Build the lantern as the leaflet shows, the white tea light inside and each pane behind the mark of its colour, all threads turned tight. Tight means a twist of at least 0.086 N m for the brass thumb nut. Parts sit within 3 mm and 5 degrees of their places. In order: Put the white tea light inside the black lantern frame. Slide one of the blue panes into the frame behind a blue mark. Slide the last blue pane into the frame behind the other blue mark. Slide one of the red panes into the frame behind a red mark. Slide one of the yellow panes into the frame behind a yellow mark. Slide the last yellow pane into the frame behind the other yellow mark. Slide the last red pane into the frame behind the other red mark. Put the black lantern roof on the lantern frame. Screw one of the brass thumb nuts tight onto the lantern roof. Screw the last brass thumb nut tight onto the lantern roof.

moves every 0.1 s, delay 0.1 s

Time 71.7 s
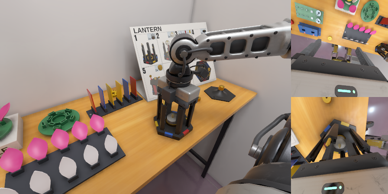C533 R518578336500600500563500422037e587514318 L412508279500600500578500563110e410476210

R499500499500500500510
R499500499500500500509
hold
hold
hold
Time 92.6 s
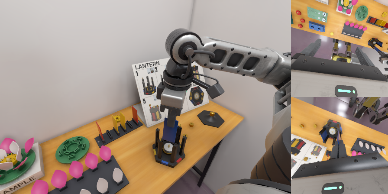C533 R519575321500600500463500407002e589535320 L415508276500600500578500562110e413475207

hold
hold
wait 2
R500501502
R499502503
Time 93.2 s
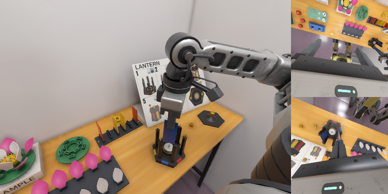C533 R519575321500600500462500407002e589535320 L415508276500600500578500562110e413475207

R499503502
R500504500
R501504500500499500500
R500503500
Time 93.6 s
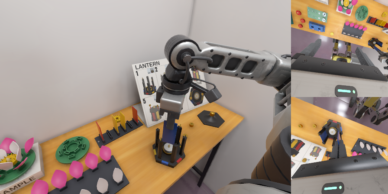C533 R519577322500600500463500407002e589535320 L415508276500600500578500562110e413475207

R500502500500500500500
hold
R500500500
hold
R500501500
R500506500
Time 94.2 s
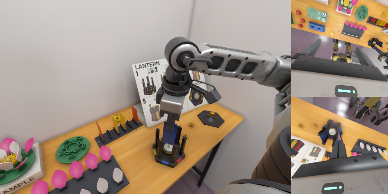C533 R518577322500600500463500407002e589535320 L415508276500600500578500562110e413475207

R500512500
R500521500
R500528500
R500531500
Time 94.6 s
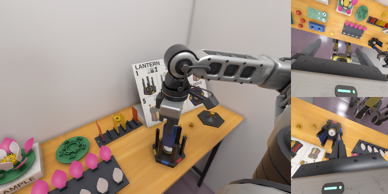C533 R518583322500600500463500407002e590536320 L415508276500600500578500562110e413475207

R500530500
R500526500
R500520500
R500514500
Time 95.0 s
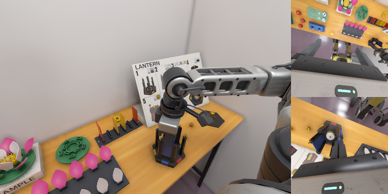C533 R518597322500600500463500407002e590539319 L415508276500600500578500562110e413475207

R500509500
R500504500
hold
hold
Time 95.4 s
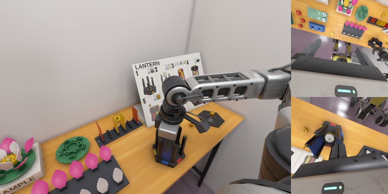C533 R518600322500600500463500407002e590539319 L415508276500600500578500562110e413475207

R500500500500500500516
hold
hold
hold
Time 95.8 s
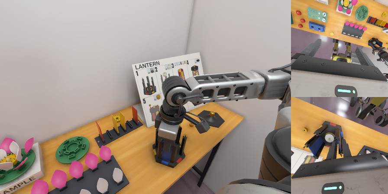C533 R518600322500600500463500407018e590539319 L415508276500600500578500562110e413475207

hold
hold
R500492500
R498483500
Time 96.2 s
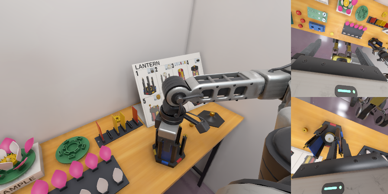C533 R518600322500600500463500407018e590539319 L415508276500600500578500562110e413475207

R491475503500502500500
R481471507500505500500e482495516
R467480513500508500500e467495525
R456492517500511500500
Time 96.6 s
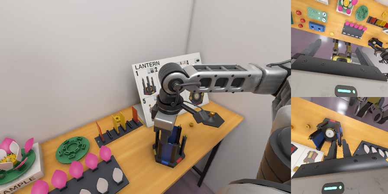C533 R514590323500600500460500408018e586538322 L415508276500600500578500562110e413475207

R452498518499513500500
R451499518500513500500
R451500518500512500500
R451500518500512500500
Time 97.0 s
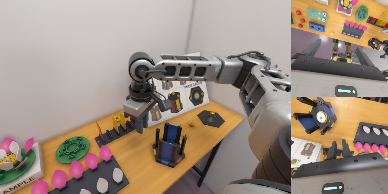C533 R495588331500600499444500417018e566538334 L415508276500600500578500562110e413475207

R451500518501512501500
R451500518501512501500
R451500519500513500500
R452502519500512500500
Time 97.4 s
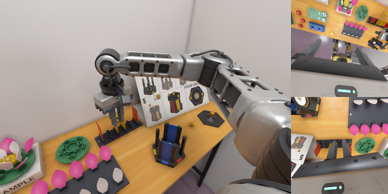C533 R470587340500600499428500430018e539539338 L415508276500600500578500562110e413475207

R459512516501510501500
R469522512501508501500
R483528507501505501500
R494529503
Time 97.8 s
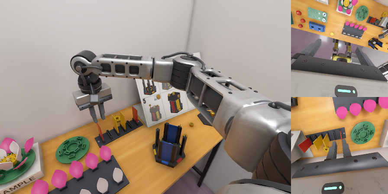C533 R454594346500600499419500441018e525542336 L415508276500600500578500562110e414475207

R500523502
R500515501
R500508500
hold
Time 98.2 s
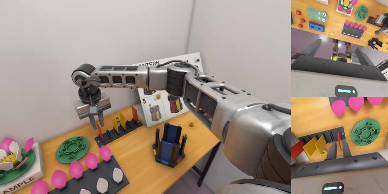C533 R454602346500600500419500442018e525545336 L415508276500600500578500562110e413475207

hold
hold
R500499500500500500482
hold
R500500500
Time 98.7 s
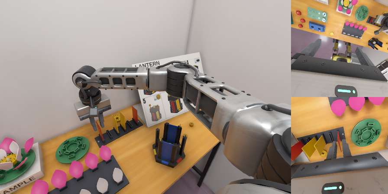C533 R454602346500600500419500442016e525545336 L415508276500600500578500562110e413475207

R500500500
hold
hold
R500493500
R500484500
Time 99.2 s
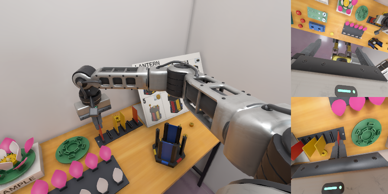C533 R454602347500600500419500442002e525545336 L415508276500600500578500562110e413475207

R500473500
R500465499
R503457500
R507453500500499499500
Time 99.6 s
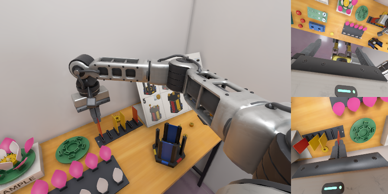C533 R454589346499600500419500442002e526538337 L415508276500600500578500562110e413475207

R515459499500493499500
R523468497499485500500
R529479498499477500500e528488503
R533488497500471500500e530494503
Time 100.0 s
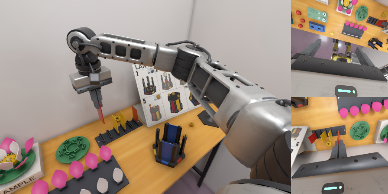C533 R462573346499600500429499430002e534531338 L415508276500600500578500562110e414475207

R537494496500469499500e534501502
R540498497500468499500e537503500
R542501497500468500500e542502497
R542500496500468500500
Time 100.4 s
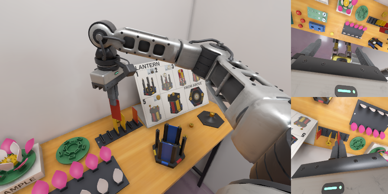C534 R477569341500600500465500406002e547530336 L418506272500600500577500563110e417473203

R542499496500468499500
R542500496499468499500
R542501496499468500500
R542500496500469500500
